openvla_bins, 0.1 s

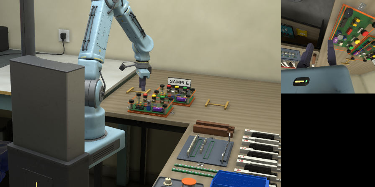R 3 -39 2212, -4 95 30, -22 -30 93, 40. Base. Camera 775, 4 -95 -30

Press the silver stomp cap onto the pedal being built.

121 124 113 128 128 128 143 128 128 128
